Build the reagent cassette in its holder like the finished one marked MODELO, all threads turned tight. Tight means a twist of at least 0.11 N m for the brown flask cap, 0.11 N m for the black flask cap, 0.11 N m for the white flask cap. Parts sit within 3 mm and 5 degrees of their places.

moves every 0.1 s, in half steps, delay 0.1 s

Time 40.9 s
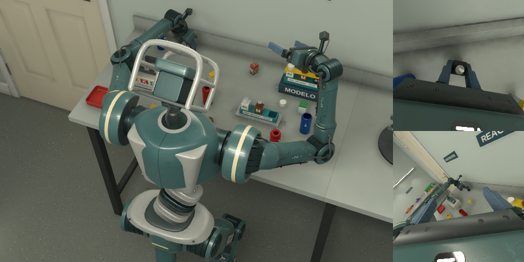C549 R562791594446520581581539544110e590853527 L481880696528592529571500430029e420830621

hold
L500500500500500500495
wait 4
L503480496
L507458487498504501500
L528446462499512503500
L549448433497522504500
L564456414496528506500
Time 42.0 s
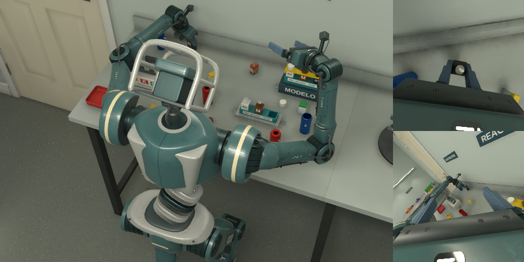C549 R562791594445520581581539544110e590853527 L483872693528592527568501427029e419827621

L569466405496530506500
L573472401497532504500
L573474401497532504500
L573476401497534504500
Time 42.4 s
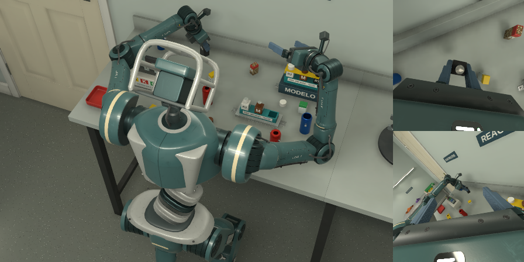C549 R562791594445520581581539544110e590853527 L498864673530593519551501414029e420824622

L573476401496534502500
L572476403496532502500
L574476402498532501500
L574476402498532501500
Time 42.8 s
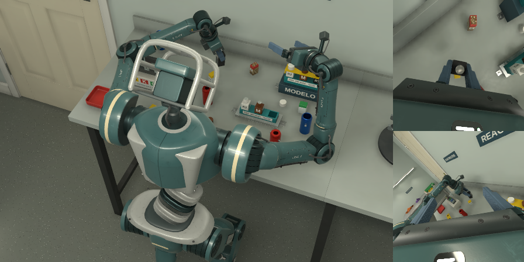C549 R562791594445520581581539544110e590853527 L514859652532594509528500404029e428822621

L573476401497532499500
L571476402499532498500
L572476403498532496500
L574476402498532496500
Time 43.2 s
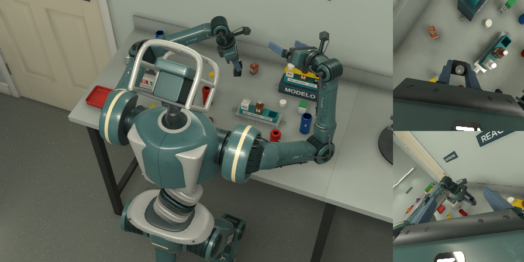C549 R562791594446520581581539544110e590853527 L530853630533594501504500400029e440820619

L572478403500532496500
L572484403499532494500
L571496406499532494500
L566518413499528494500
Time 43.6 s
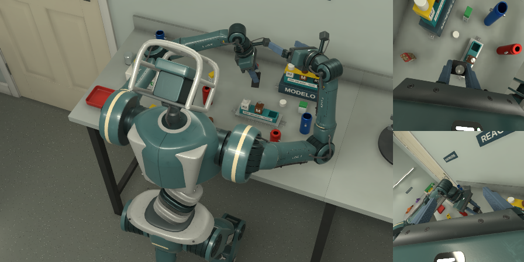C549 R562791594446520581581539544110e590852527 L547849609535593492479499402029e455817614

L556540425500524496500
L539562449500518496500
L523574470
L510560488499504498500
